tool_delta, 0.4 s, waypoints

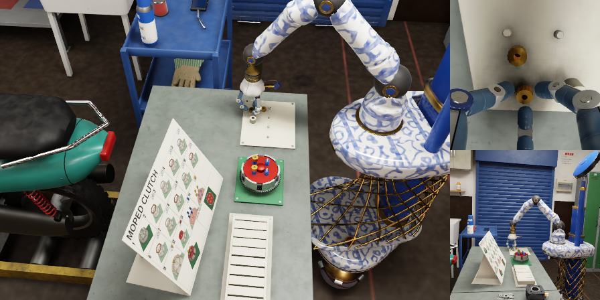R 87 1183 1217, 0 100 0, -56 0 -83, 27, tips 0 -22 146, 18 10 146, -18 11 146. Base. Camera 1212, -1 76 65, 100 1 0

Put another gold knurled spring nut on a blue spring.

R499500504500500500496t500503500i497498501m502498501 B500500500
